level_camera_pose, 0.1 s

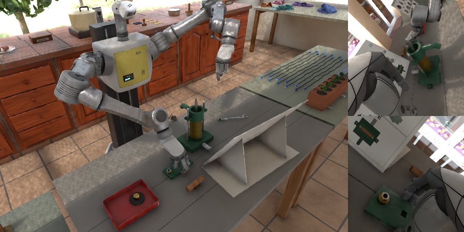R -3 748 705, -1 100 0, 65 0 -76, 52, tips 13 16 134, 26 84 135, 7 84 135, -11 44 63. L 211 500 1064, 0 100 0, 34 0 94, 17, tips 15 -27 134, 16 -74 135, 7 -47 80, -11 -44 71. Base. Camera 765, -2 57 82, 100 3 0
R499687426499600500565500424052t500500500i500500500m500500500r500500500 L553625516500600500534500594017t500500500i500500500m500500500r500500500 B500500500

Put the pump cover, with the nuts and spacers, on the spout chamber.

R500679427500600500565500424037t503536490i498480496m499481494r500501498 L553625516500600500534501594017m500501500r500500499
